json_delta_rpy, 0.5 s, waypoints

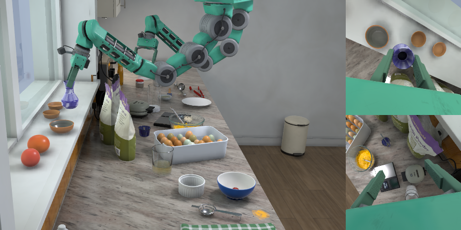R 476 -20 343, -1 50 -87, 100 5 1, 104. L 487 683 365, 30 22 -93, 61 -79 1, 47. Base. Camera -509 2079 810, 33 -89 -32, -93 -37 4

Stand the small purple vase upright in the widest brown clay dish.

{"right": {"position": {"x": 0.2, "y": 0.2, "z": 0.0}}, "left": {"position": {"x": -33.1, "y": 99.1, "z": -8.0}, "rotation": {"roll": 0.3, "pitch": -0.1, "yaw": 5.7}, "grip": 0.36}, "base": {"forward": 0.0, "left": -0.1, "turn_left": 0.0}}
